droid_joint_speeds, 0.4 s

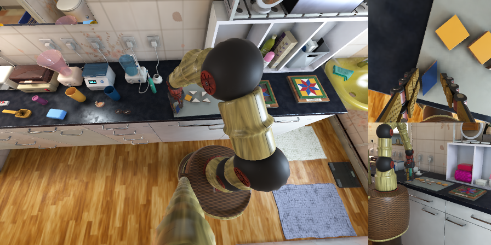R joints -35 7 38 99 0 35 6, 438 282 36, 0 0 -100, 47 -88 0, 43. Torso joints 247. Camera 32 200 812, 36 3 -93, 9 -100 0

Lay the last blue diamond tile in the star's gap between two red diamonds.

[0.00, 0.00, 0.00, 0.00, 0.00, 0.00, 0.01, 0.79, 0.000]
